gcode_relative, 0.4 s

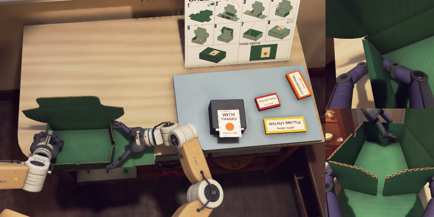R 468 -145 42, -4 95 -31, 100 4 0, 126, tips 0 -81 142, 0 87 138. L 513 66 33, 70 6 -72, -22 -93 -29, 4, tips 0 11 143, 0 -9 143. Base. Camera 65 -317 1389, 37 -2 -93, -3 -100 1

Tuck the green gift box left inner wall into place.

T1 M100 (thumb) 0.0 1.9 1.4
T1 M100 (index) 0.0 0.2 0.6
T2 G91 G1 X1.4 Y0.6 Z0.9 A-8.4 B-1.6 C4.4 S0.0
